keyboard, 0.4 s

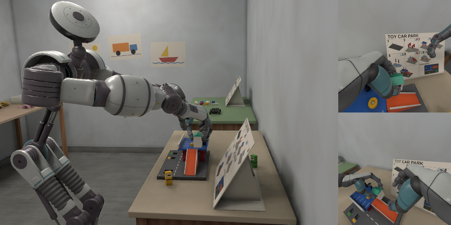R 89 348 1407, -6 74 67, 99 0 10, 50, tips 21 23 153, 30 93 154, 6 93 154. L 122 435 1550, -5 85 -53, -99 0 10, 33, tips 21 -30 153, 30 -82 155, 6 -84 155. Base. Camera 601, -1 20 98, 100 4 0

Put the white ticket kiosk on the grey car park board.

L> a84 s30 e1 x14
